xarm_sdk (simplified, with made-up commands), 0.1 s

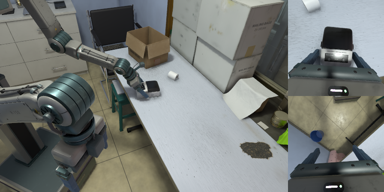R 725 -240 334, 0 0 -100, 0 100 0, 110. L 602 408 29, 49 30 -82, 53 -85 0, 110. Camera 933 -411 762, -28 69 -66, 93 38 0
right.set_servo_cartesian([725.0, -239.5, 334.2, -179.9, -0.1, -180.0])
right.set_gripper_position(850)
left.set_servo_cartesian([602.0, 408.2, 29.5, -179.9, -35.0, 31.8])
left.set_gripper_position(850)

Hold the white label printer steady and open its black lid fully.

right.set_servo_cartesian([724.5, -239.6, 334.5, -179.9, -0.1, -180.0])
left.set_servo_cartesian([604.8, 409.6, 24.9, -179.9, -34.9, 31.8])
left.set_gripper_position(541)
